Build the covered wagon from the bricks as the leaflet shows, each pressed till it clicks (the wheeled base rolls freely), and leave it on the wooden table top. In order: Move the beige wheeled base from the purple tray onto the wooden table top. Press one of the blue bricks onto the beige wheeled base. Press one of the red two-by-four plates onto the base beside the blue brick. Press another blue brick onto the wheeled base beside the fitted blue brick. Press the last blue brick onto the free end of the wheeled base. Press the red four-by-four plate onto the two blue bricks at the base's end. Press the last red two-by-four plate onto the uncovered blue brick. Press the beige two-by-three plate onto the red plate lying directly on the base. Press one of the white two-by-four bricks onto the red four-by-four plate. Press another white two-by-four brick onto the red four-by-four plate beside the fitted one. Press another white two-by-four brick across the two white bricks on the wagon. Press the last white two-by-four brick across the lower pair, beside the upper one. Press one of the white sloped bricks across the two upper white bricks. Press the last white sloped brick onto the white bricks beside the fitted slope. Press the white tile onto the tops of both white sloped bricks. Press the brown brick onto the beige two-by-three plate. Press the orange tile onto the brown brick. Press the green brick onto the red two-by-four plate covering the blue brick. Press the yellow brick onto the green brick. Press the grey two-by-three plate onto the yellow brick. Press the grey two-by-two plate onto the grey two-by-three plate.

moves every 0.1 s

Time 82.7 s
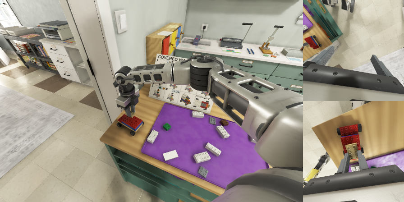C543 R471614353500600499552500586024e535543324 L399537273500600500408500461110e375507210 E476542

R464509521500504501500
R473518515501503501500
R485523510
R494524504
R500520502
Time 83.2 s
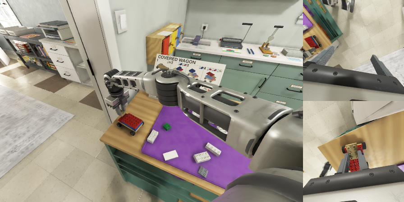C543 R459622359500600499556501583024e513549315 L399537273500600500408500461110e375507210 E476542

R501513501
R501506501
hold
hold
R501502499500501500500
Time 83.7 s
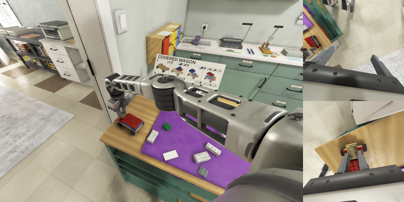C543 R459625360500600500556500583024e511551314 L399537273500600500408500461110e375507210 E476542

R502503498501501500500
R503504498
R502503499
R501504499
R500504499
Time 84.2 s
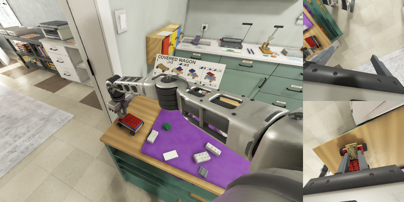C543 R460627359500600501557500582024e513551315 L399537273500600500408500461110e375507210 E476542

R501506499
R501509498499500500500
R502512498
R502513497499500499500
hold
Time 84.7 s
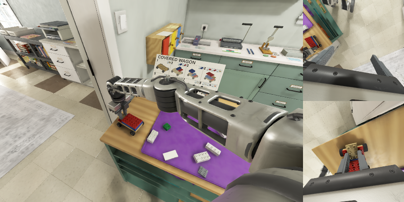C543 R460628359500600501557500582024e512552314 L399537273500600500408500461110e374507211 E476542

hold
hold
R501507498499500500500
R500502500500500500511
R499501500
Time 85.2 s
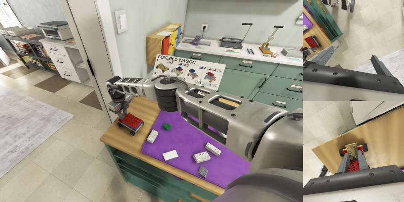C543 R460628359500600501557500582024e513552314 L399537273500600500408500461110e375507210 E476542

hold
hold
R500497500
R501485500
R503473499500501500526
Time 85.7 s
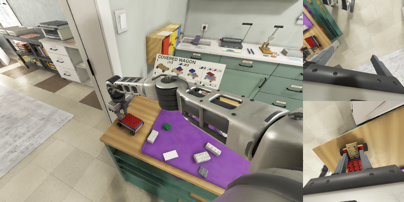C543 R460626359500600501557500582035e514551316 L399537273500600500408500461110e375507210 E476542

R512473493500503500500
R521480485500505500500
R529485481499506500500
R537492476499509500500
R544500471499511500500
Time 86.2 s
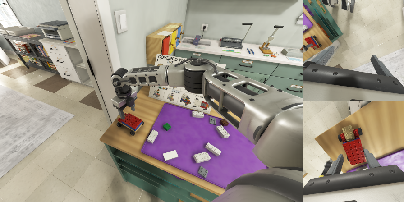C543 R471616351499600501565500576061e537543325 L399537273500600500408500461110e375507210 E476542

R548505470499511500500
R549507471499511500500
R550508472499511499500
R550507473499511499500
R550507474499511500500
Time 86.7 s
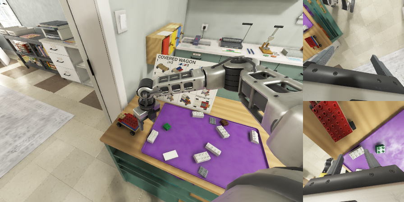C543 R494618336499600501577500563061e565543323 L399537273500600500408500461110e375507210 E476542

R550508474500511500500
R550507475500511499500
R550506476499511499500e544494479
R551507475499511500500
R550507475499511500500
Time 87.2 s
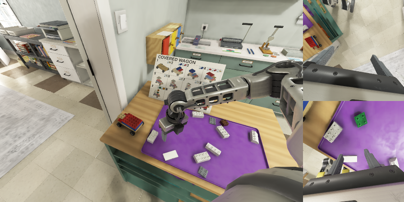C543 R524622321499600500590500544061e591541312 L399537273500600500408500461110e375507210 E476542

R550507475499511499500
R549507476500511499500
R549508476500511500500
R545509477500511500500
R535511482500509500500
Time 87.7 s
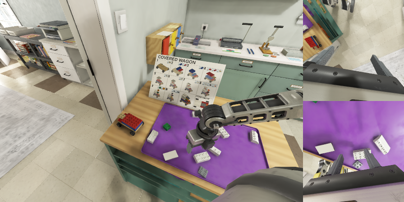C543 R547626309499600500596500527061e611537291 L399537273500600500408500461110e375507210 E476542

R523511488499507499500
R511507494
R503503499500501500500
hold
R500500500
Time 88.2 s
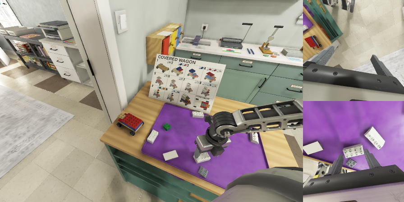C543 R556630304500600500598500518061e614536286 L399537273500600500408500461110e375507210 E476542

hold
hold
R500504500500498500500
R500509500500496500500
R500510500
R500507500
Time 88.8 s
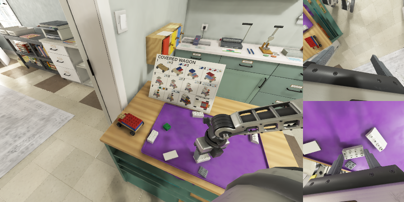C543 R556633304500600500598500522061e613537287 L399537273500600500408500461110e375507210 E476542

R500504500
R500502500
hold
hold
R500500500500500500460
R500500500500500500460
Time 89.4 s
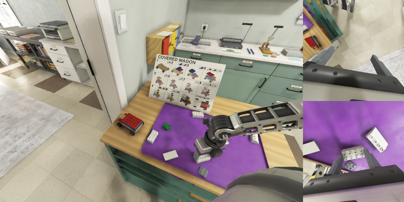C543 R556634304500600500598500522056e612537288 L399537273500600500408500461110e375507210 E476542

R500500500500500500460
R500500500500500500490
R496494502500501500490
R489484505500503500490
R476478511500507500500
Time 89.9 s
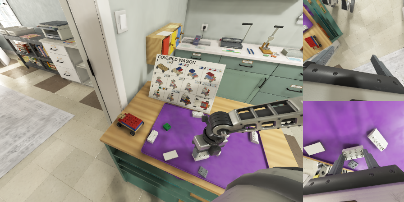C543 R553630305500600500598500520056e612537288 L399537273500600500408500461110e375507210 E476542

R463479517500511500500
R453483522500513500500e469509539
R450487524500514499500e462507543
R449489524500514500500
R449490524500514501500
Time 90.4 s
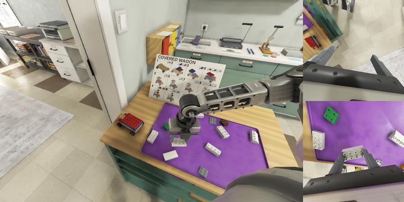C543 R527621318500600500600500494056e596541307 L399537273500600500408500461110e375507210 E476542

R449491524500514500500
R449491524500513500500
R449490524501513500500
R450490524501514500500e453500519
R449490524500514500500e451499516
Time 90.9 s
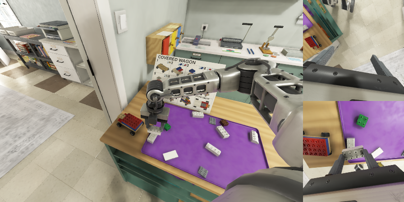C543 R500616331501600500595499469056e572543321 L399537273500600500408500461110e375507210 E476542

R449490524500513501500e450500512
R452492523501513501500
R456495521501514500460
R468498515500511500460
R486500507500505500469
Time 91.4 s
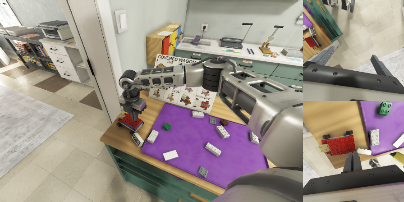C543 R479613342501600499586499449003e548544325 L399537273500600500408500461110e375507210 E476542

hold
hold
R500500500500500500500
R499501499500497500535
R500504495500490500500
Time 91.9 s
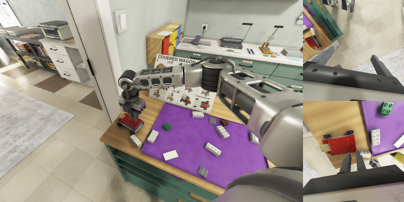C543 R479613342501600499586499450015e547544325 L399537273500600500408500461110e375507210 E476542

R501507492500484500500
R502508492500482500500
R502508492500482500500
R502508491500482500500
R501507491500481501500
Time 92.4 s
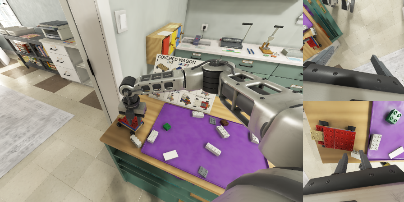C543 R479617337501600499598499479035e548545325 L399537273500600500408500461110e375507210 E476542

R501507492500481501500
R501508492500482500500
R501508491500482500500
R501508491500482500500
R501508491500482500500
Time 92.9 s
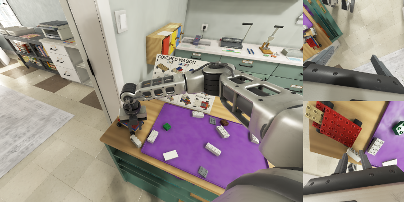C543 R480622332500600500599500517035e549547325 L399537273500600500408500461110e375507210 E476542

R501508491500481500500
R501507492500481500500
R501507492500482500500
R501507491500482500500
R501508491500482500500
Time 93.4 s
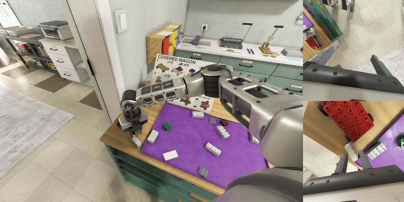C543 R480626328500600500587500549035e549548324 L399537273500600500408500461110e375507210 E476542

R501508492500482500500
R501507493500485501500
R501503496500492501500
R501501499
hold
hold
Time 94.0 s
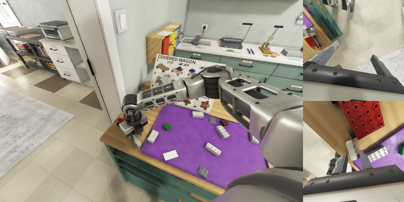C543 R481628325500600500577500564035e549549324 L399537273500600500408500461110e375507210 E476542

R498506499500498499500
R497513499500497499500
R497521499500497500500
R499524500
R500519500500500500500
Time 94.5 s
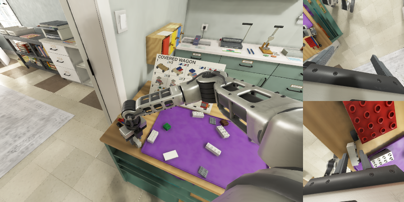C543 R480636325500600500575500567035e546553323 L399537273500600500408500461110e375507210 E476542

R500509501
hold
hold
R500500500500500500465
hold
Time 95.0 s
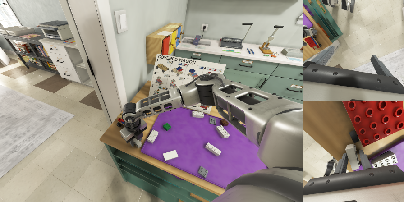C543 R480638325500600500575500566035e546555323 L399537273500600500408500461110e375507210 E476542

hold
hold
R500497500
R501485500e502488504
R505472500500499500500e509481506
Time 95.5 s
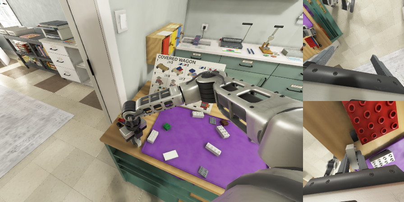C543 R480636325500600500575500566022e546553323 L399537273500600500408500461110e375507210 E476542

R521469501500494500500
R539474502500488500500
R551485502499483500500
R556496502499482500500
R557504503500482500500
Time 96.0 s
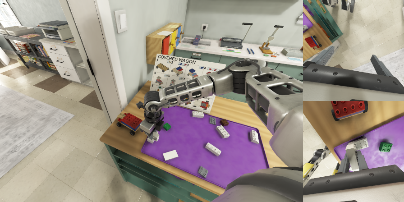C543 R503625326500600500556500583022e568544322 L399537273500600500408500461110e375507210 E476542

R556508503500482499500
R549516502499483499500
R541523501500486500500
R524525501500492500500e512503493
R509521500
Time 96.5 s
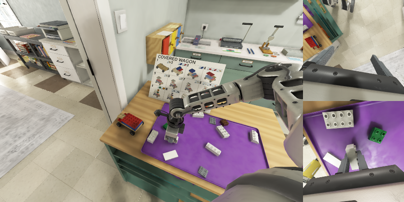C543 R524635326500600500535500594022e585544315 L399537273500600500408500461110e374507210 E476542

R501512501
R500505500500500500512
hold
hold
hold
R500497500
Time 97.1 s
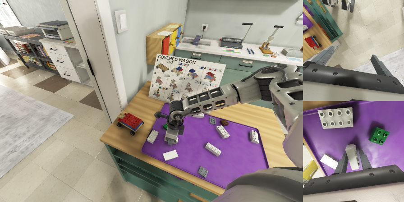C543 R524637326500600500534500594034e584545315 L399537273500600500408500461110e375507210 E476542

R500487500
R500478500500498501540
R499481500499492504540
R498488500497487506532
R498493499496485508500
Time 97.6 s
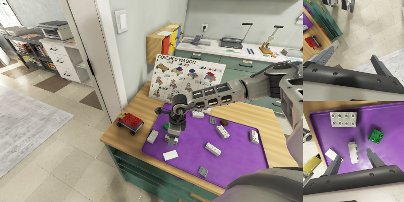C543 R524630326496600499527502596075e588541313 L399537273500600500408500461110e375507210 E476542

R498494500495484509500
R499494501496484509500
R499493501496484508500
R500494501496484508500
R499494502496484508500
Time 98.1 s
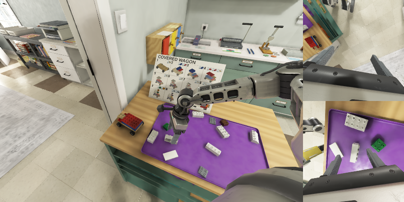C543 R523626326483598488497512599075e593540310 L399537273500600500408500461110e375507210 E476542

R500495503496484508500
R501496503495484509500
R501497504495484509500
R501498504496484508500
R501498504497483508500
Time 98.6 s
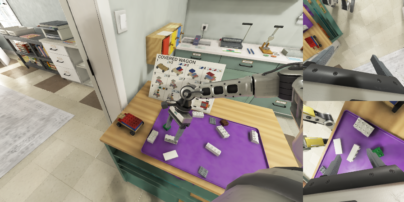C543 R523624328473592472463517592075e593541310 L399537273500600500408500461110e375507210 E476542

R501499504496484509500
R502500503496484509500
R502500504496484508500e491503506
R502500504496484508500
R501501504496484509500
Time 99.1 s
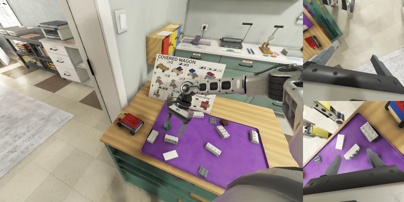C543 R524623331469585457436515575075e589543312 L399537273500600500408500461110e375507210 E476542

R502503503496484509500
R502503503496484508500
R502503502496484508500
R502504501496484508500
R502505500496484508500
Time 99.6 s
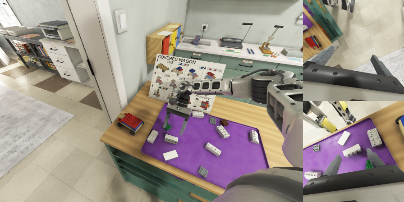C543 R525625332471576442415507552075e582549315 L399537273500600500408500461110e375507210 E476542

R501506500496484508500
R501509500497488507500
R501511500498492504500
R501507500500496502500
hold
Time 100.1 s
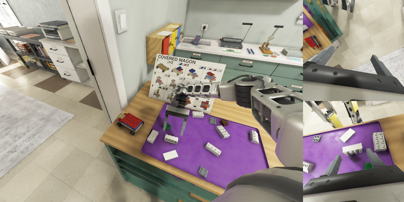C543 R526629332476571433406500535075e575554317 L399537273500600500408500461110e375507210 E476542

hold
hold
R498507494
R496514487
R496515486
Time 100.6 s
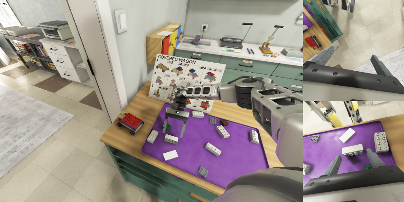C543 R525631330475571434406500535075e575555317 L399537273500600500408500461110e375507210 E476542

R497511489
R498507493
R499504497
hold
hold
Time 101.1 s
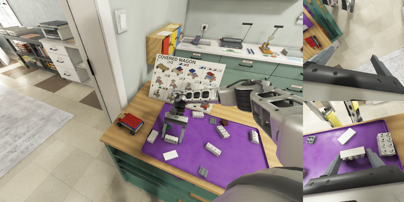C543 R524636326475571434406500535075e576557316 L399537273500600500408500461110e375507210 E476542

R500500500499500500460
R500500500499500500460
R500500500500500500460
R500499500500500500490
R500499500501500499490
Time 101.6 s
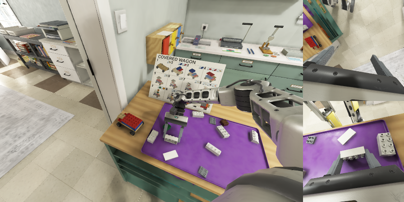C543 R524636326476570433406500535062e575557316 L399537273500600500408500461110e375507210 E476542

R500495500504500498490
R500492499509500497500
R500493500514500496500
R501497501517500495500e515481499
R501499502518500494500
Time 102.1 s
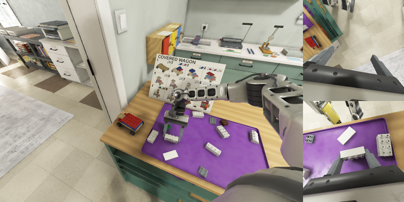C543 R524633326480581445406500535062e582550315 L399537273500600500408500461110e375507210 E476542

R500499502518500494500
R500499501518500494500
R500500501518501493500
R501500501518500493500
R501500501518500493500
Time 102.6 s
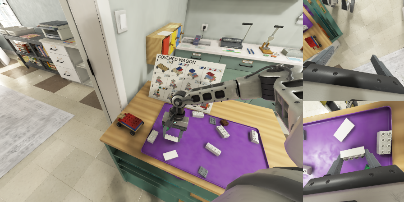C543 R524633326492597479406500535062e586544314 L399537273500600500408500461110e375507210 E476542

R501500501518500494500
R500500501518500494500
R500500501519500493500
R500500501519500493500
R500500501518500493500
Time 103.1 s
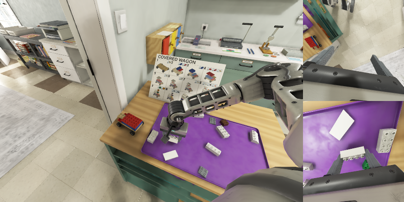C543 R524633327505599512406500535062e585544315 L399537273500600500408500461110e375507210 E476542

R500500501518500494500
R500500501519500494500
R501500501519500494500
R500500501519500493500
R500500501518500493500
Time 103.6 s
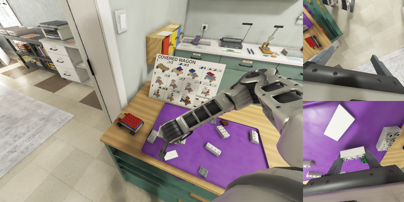C543 R524633327517588545406500535062e576550318 L399537273500600500408500461110e375507210 E476542

R500500501518500494500
R500501502518500494500
R500506500513500495500
R500511499508500497500
R500509499
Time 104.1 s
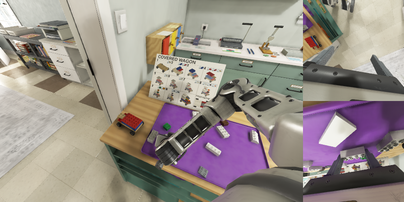C543 R524635327525571566406500535062e566558319 L399537273500600500408500461110e375507210 E476542

R500504500501500500514
R500501500
hold
hold
R500498500
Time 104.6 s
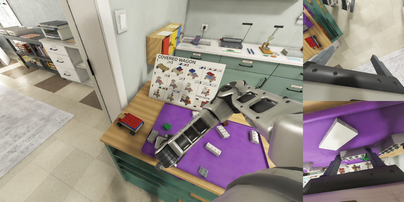C543 R524636327525571566406500535076e565559319 L399537273500600500408500461110e375507210 E476542

R500489500499500500500
R500481500497500500500
R500483499492500503500
R500491497487500505500
R499495497484500506500
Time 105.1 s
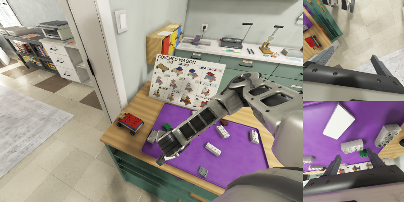C543 R524629326521580556406500535076e571553319 L399537273500600500408500461110e375507210 E476542

R499496497483500506500
R499495498483500506500
R499495498483500506500
R500496499483500505500
R500497501483500505485
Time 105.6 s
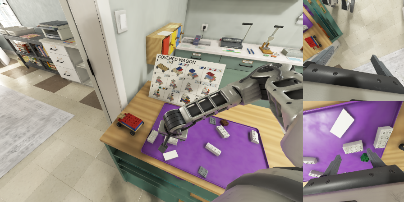C543 R524627326511595528406501535071e582544316 L399537273500600500408500461110e375507210 E476542

R500500502483500506500
R501503502483500506500
R500506500484501506500
R500507499487501505500
R500505499492500503500
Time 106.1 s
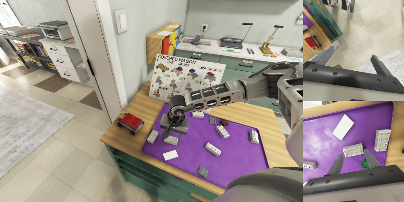C543 R524629326500600501406500535061e587542314 L399537273500600500408500461110e375507210 E476542

hold
hold
hold
R500500500
R500502500
R500507500
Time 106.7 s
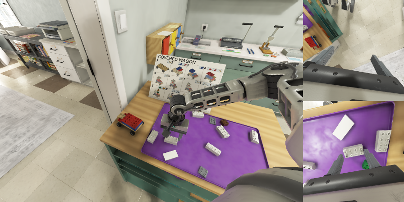C543 R524630326500600500406500535061e587542314 L399537273500600500408500461110e375507210 E476542

R500509500
R500508500
R499505500
R500504500
R500502500
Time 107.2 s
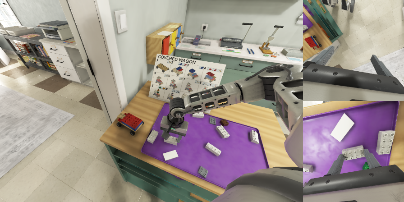C543 R524633326500600500406500535061e586544314 L399537273500600500408500461110e375507210 E476542

hold
R500500500500500500460
R500500500500500500460
R500500500500500500460
R500500500500500500490
R500498500500500500490
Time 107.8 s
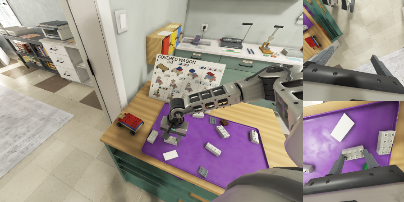C543 R524633326500600500406500535056e586544314 L399537273500600500408500461110e375507210 E476542

R500487500500500500490e503491500
R497474501
R485467505500502500500
R472466510500504500500
R461473514500505500500
